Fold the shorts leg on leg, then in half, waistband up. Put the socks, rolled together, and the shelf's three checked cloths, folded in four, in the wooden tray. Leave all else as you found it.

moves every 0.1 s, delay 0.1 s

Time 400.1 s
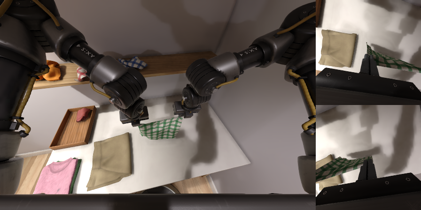C548 R533614336496595531599500512002e588519323 L477614325494595530598499522002e437510322 E500548

hold
hold
hold
hold
hold
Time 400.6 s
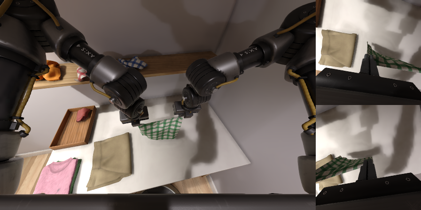C548 R533614336496595531599500512002e588519323 L477614325494595530598499522002e437510322 E500548

hold
hold
hold
hold
R499500500500499499500 L498500500500497501500
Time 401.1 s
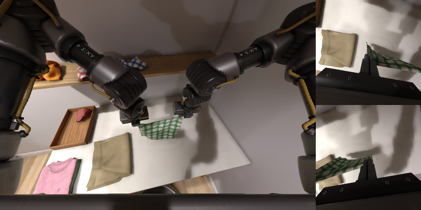C548 R533614336496595531599500511002e588519323 L477614325494595530598499522002e437510322 E500548

R498500500 L497500500500494500500
R496501499499500500500 L496500499500492500500
R494501498 L494501498499491500500
R494501497499500499500 L494501498499490500500
R495501497499500499500 L495501498499489499500
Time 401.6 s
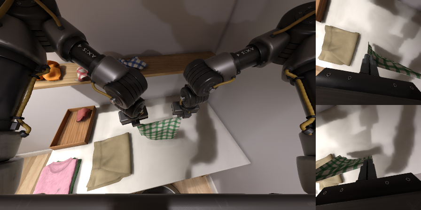C548 R531614335497595530599500512002e585519324 L474614325489595528593500536002e437510322 E500548

R495501498498500500500 L495501498499490499500
R494501498 L495501498499490500500
R494501498499500500500 L495501498499489500500
R495501498499500500500 L495501498499489500500
R495501498 L495501498499490499500
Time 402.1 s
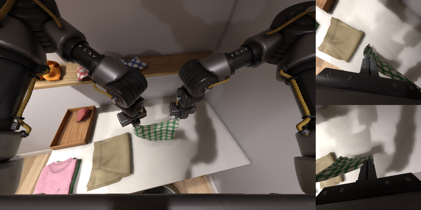C548 R528615334497596527599500512002e582519324 L472615324485596524584500554001e437511322 E500548

R494501497499499500500 L495501498499490499500
R494501497498499500500 L495501497499489500500
R494501498 L495501497499489500500
R495501498499500500500 L495501498499490499500
R495501498499500499500 L495501498499490499500
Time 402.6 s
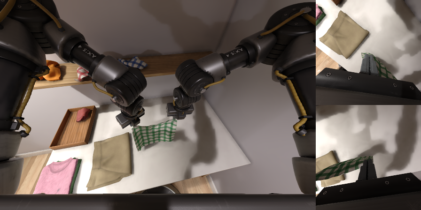C548 R525616333497597525599500513002e580520325 L469616322482597519572500569001e435511322 E500548

R495501498 L496501498499492500500e499498499
R496501499499500500500 L497500499500495500500
R499500499 L499499499500497500500
hold
hold
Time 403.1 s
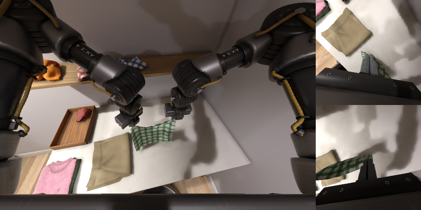C548 R524616333497597524599500513002e578520325 L468616322481597516565500576001e434511322 E500548

hold
hold
hold
L500500500
hold
